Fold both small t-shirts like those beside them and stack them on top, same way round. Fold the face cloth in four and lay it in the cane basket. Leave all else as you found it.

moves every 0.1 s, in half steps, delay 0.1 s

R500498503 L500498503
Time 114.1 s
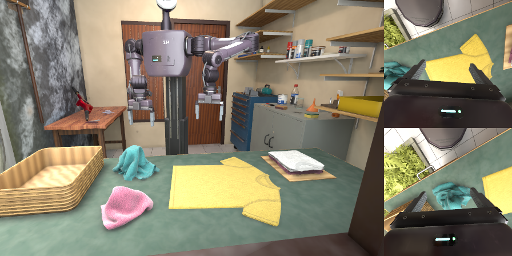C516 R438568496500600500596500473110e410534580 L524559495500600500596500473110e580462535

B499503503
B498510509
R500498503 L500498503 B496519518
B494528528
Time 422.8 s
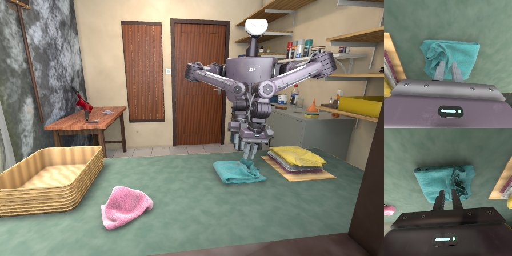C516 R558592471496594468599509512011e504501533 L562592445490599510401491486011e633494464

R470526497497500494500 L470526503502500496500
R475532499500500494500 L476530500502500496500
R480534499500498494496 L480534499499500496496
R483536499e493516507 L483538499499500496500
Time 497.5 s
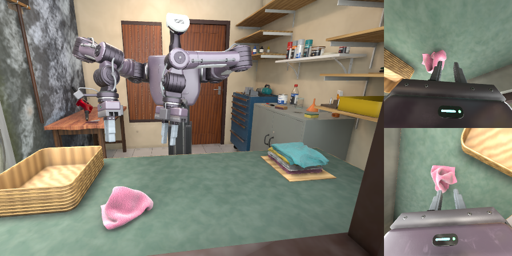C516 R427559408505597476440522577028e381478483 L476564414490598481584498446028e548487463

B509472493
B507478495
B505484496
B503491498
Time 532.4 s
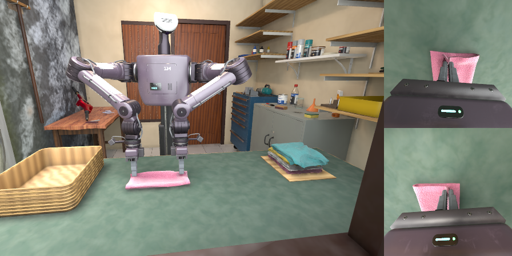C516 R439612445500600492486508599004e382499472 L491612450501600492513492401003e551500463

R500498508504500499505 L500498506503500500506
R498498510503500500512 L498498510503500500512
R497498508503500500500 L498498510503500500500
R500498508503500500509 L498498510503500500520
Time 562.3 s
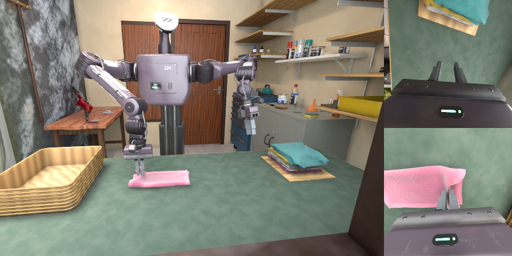C516 R447610440505600501401505486006e391496469 L575574477517596477528473408030e588489560

R494522503500500494500
R496516504502500496495
R497510503500500497508
R496506501
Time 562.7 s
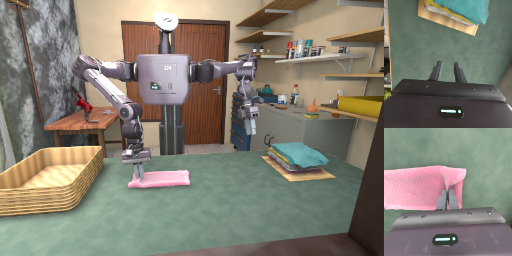C516 R447613440508600501401508486006e389498469 L575574478517596477528473408030e588489560

R494504500499500499514
R492500500
R491498502500500500521
R491498502
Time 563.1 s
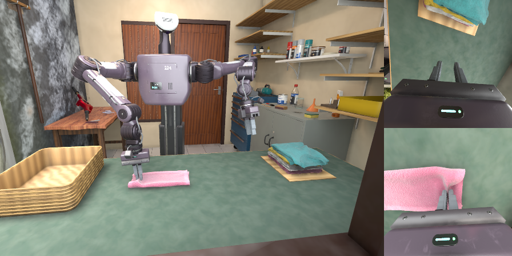C516 R446614440508600501401508486004e388498470 L575574477517596477528473408030e588489560

R493500501500500500526
R493500501
R493500501500500500523
R493500501
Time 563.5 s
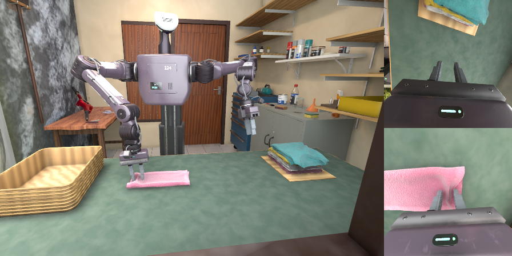C516 R444614440508600501401508486036e388498470 L575574477517596477528473408030e588489560

R493500501
hold
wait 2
R497500503
R496502501
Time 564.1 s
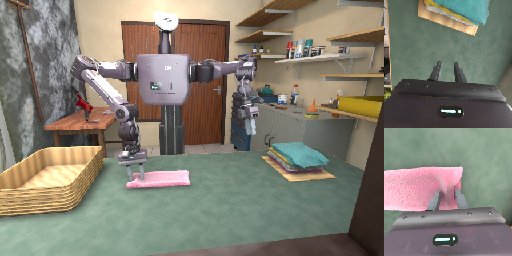C516 R444614440508600501401508486036e387498470 L575574477517596477528473408030e588489560

R496504501
R499506501
R499506501
R499506501
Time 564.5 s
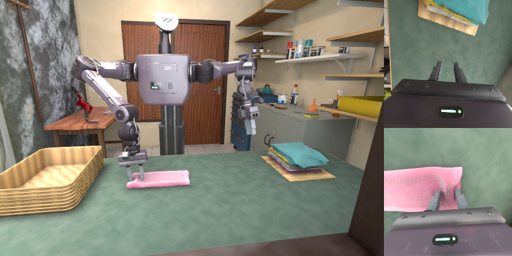C516 R443615440508600501401508486036e387499470 L575574478517596477528473408030e588489560

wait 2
R497504503
hold
R500504503500500500494
hold
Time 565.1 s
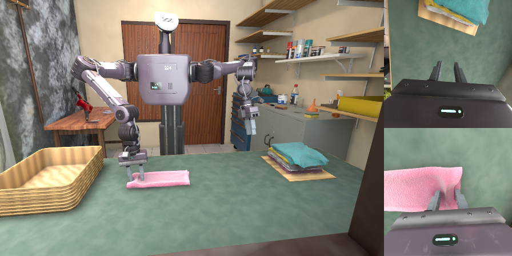C516 R443615440508600501401508486036e387499470 L575574477517596477528473408030e588489560

R503504503500500500490
R506504503
R506504503500500497493
R508504503
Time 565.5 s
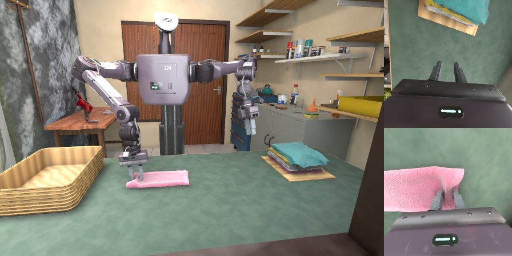C516 R444615440509600501401509486020e388499470 L575574478517596477528473408030e588489560

R506504503500500500495
R507504505
R506504503500500500495
R507504505
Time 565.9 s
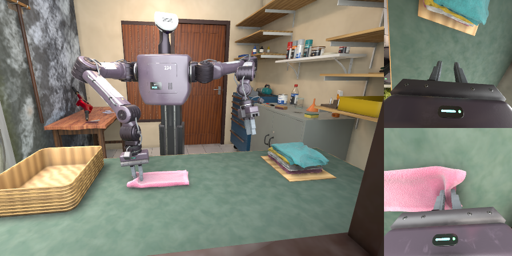C516 R445615440508600501401508487011e389500470 L575574478517596477528473408030e588489560

R507504505500500500496
R508504503
R508504503500500500495
R507504505500500500495
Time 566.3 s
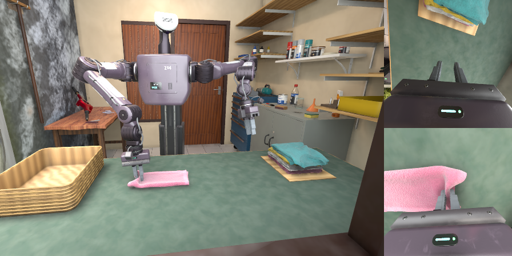C516 R447615440508600501401508487007e390500469 L575574478517596477528473408030e588489560

R507504505
hold
hold
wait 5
R504498504
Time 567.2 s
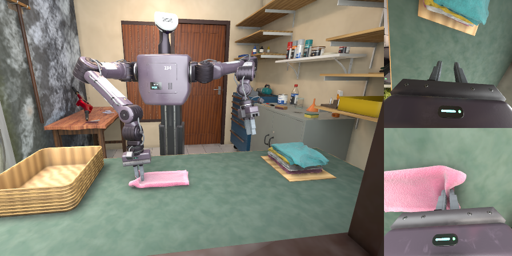C516 R447615440508600501401508487007e390500469 L575574478517596477528473408030e588489560

R504492504
R504484504
R507474505
R507468505
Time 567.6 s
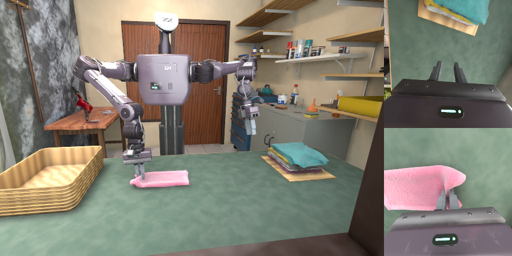C516 R448612441508600501401508487007e390498469 L575574477517596477528473408030e588489560

R510466505500498500500
R511464503
R514466503
R517468504500500503500
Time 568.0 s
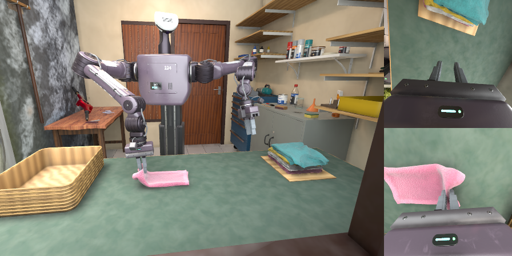C516 R451604441508600501401508486007e390494470 L575574477517596477528473408030e588489560

R518470505
R517474506
R515478505
R511484503499500501500
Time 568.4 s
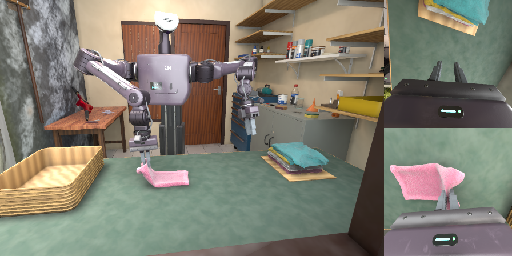C516 R455598442507600501401507486007e393491469 L575574477517596477528473408030e588489560

R507490502
R504494502
hold
hold
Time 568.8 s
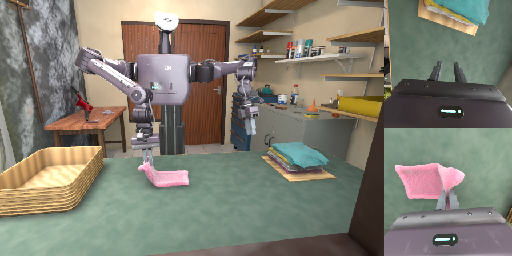C516 R457597442506600501401506486007e394490469 L575574477517596477528473408030e588489560

hold
R503496503
R508492503501500501500
R514488503500500503500
R520486504
R525486507500500503500
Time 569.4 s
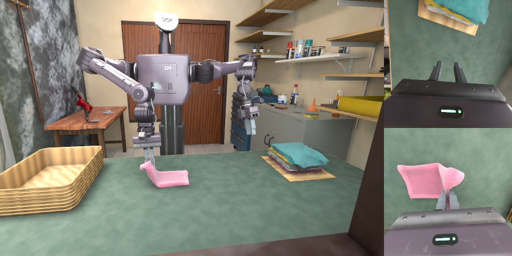C516 R459596442505600501401505486007e397490469 L575574477517596477528473408030e588489560

R529488506500502506500
R532490506
R534494504500500503500
R532500506500500503500
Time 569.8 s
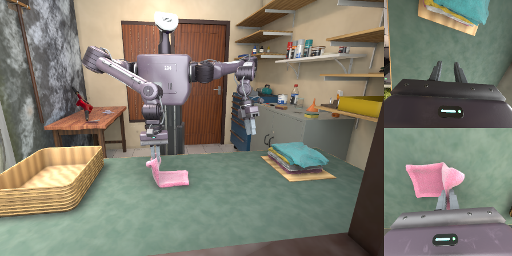C516 R468593443502600501401502487007e405489468 L575574477517596477528473408030e588489560

R531506507498500504500
R529512506498500504500
R529516506
R527520506500500503500
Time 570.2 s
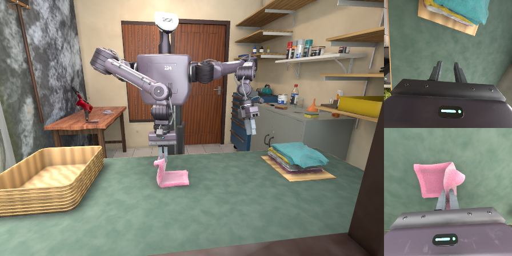C516 R474595444500600500401500487007e413492468 L575574477517596477528473408030e588489560

R524520505
R524522505500500503500
R524524505498500504500
R521526505
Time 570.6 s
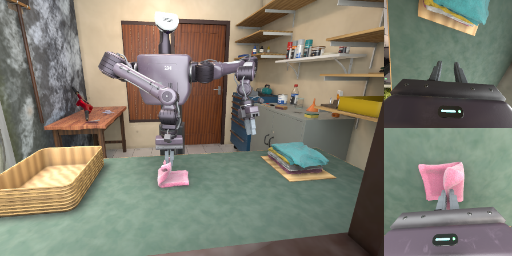C516 R480601444498600501401498487007e421496469 L575574477517596477528473408030e588489560

R517526504497500503500
R515524502
R513522505500500503500e527530508
R506516503
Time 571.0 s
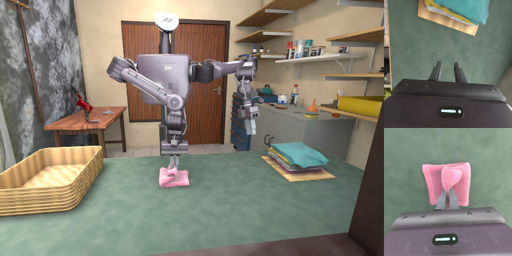C516 R484606445496600499401496487007e427501470 L575574477517596477528473408030e588489560

R503512503
hold
hold
R499498501
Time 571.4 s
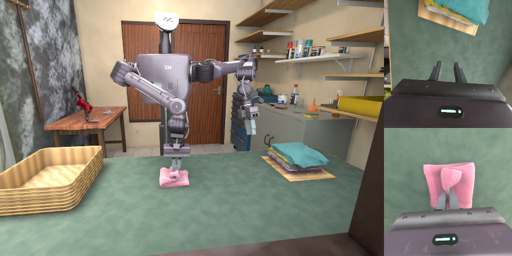C516 R485609445495600500401495487007e428503470 L575574477517596477528473408030e588488560

hold
hold
R499500501500500500513
R501500501500500500526
hold
